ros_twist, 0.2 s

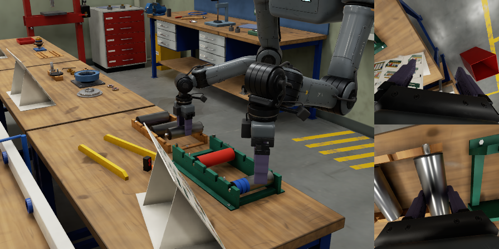R 255 -445 76, 0 0 -100, -7 100 0, 49. L 481 392 324, 0 0 -100, 57 82 0, 94. Base. Camera 1043 1130 789, -42 -83 -36, -89 46 -1

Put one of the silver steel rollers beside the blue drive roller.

right_twist: {linear: {x: 0.001, y: 0.164, z: 0.179}, angular: {x: 0.00, y: 0.00, z: 0.00}}
right_gripper: {position: 0.038}
left_twist: {linear: {x: 0.000, y: 0.000, z: 0.000}, angular: {x: 0.00, y: 0.00, z: 0.00}}
left_gripper: {position: 0.094}
cmd_vel: {linear: {x: 0.000, y: 0.000}, angular: {z: 0.00}}
